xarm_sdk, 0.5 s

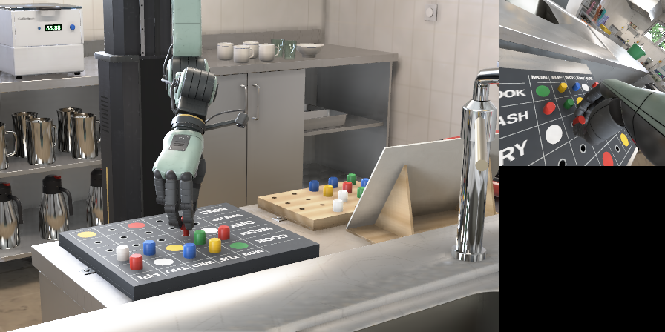R 554 -279 36, 0 0 -100, 64 -77 0, 12, tips 19 40 148, 31 71 150, 8 71 149, -14 52 67. Camera 1855 -1032 511, -80 55 -24, 57 82 1
arm.set_servo_cartesian([554.2, -278.7, 36.1, -179.9, 0.1, 40.0])
arm.set_gripper_position(86)
arm.move_thumb(19.4, 40.1, 147.7)
arm.move_index(31.2, 70.6, 149.7)
arm.move_middle(8.2, 70.9, 149.3)
arm.move_ring(-13.6, 51.9, 67.0)

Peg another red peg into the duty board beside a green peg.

arm.set_servo_cartesian([553.8, -278.0, 29.3, -179.9, 0.0, 40.0])
arm.set_gripper_position(0)
arm.move_thumb(21.4, 59.7, 141.8)
arm.move_index(28.7, 60.2, 146.5)
arm.move_middle(7.8, 61.9, 145.4)
arm.move_ring(-13.6, 51.9, 66.9)
